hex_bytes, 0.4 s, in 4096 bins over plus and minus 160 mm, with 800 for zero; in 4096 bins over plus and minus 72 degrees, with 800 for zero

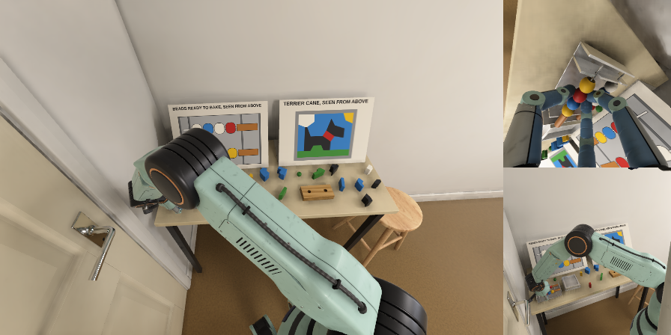R -278 718 470, 13 85 51, -12 -50 86, 10, tips 0 -28 146, 5 2 147, -5 2 146. Base. Camera 1519, 0 75 66, 100 0 0

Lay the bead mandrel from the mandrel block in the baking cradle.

84D7FC7FE7FD7CF7E3E45800800800800800800800800800800800800
